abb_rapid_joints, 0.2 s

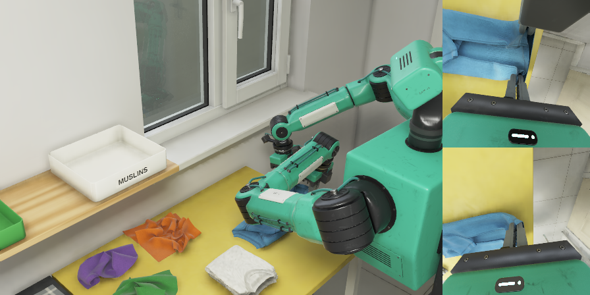R joints 93 31 -119 83 100 -73 -137, 621 -216 848, -16 -9 -98, 11 -99 7, 4. L joints 62 -11 -82 76 49 -91 89, 517 -225 848, 19 -5 -98, 10 -99 7, 4. Torso joints 651. Base. Camera -443 1051 1907, 65 -58 -49, -67 -75 0
T_ROB_R: MoveAbsJ [93.1,30.7,-118.8,83.1,100.4,-73.1,-137.1], vmax, fine, tool0;
T_ROB_R: g_MoveTo 4.2;
T_ROB_L: MoveAbsJ [62.2,-11.2,-82.4,75.7,49.3,-90.8,89.1], vmax, fine, tool0;
T_ROB_L: g_MoveTo 3.9;
Set_torso [650.7];
Set_base [0.0,0.0,0.0];

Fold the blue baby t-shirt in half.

T_ROB_R: MoveAbsJ [94.6,29.5,-118.3,84.0,100.6,-75.4,-135.1], vmax, fine, tool0;
T_ROB_R: g_MoveTo 3.6;
T_ROB_L: MoveAbsJ [62.7,-9.0,-80.7,79.7,50.1,-92.0,89.7], vmax, fine, tool0;
